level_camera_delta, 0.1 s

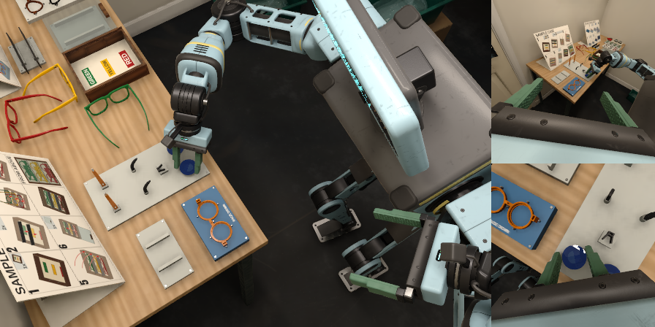R -177 1088 534, -12 91 -40, -96 0 27, 46. L 184 723 209, -83 42 37, 43 6 90, 110. Base. Camera 1122, -2 90 44, 100 2 0

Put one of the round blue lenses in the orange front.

R500500500500500500496 L500500500 B500500500
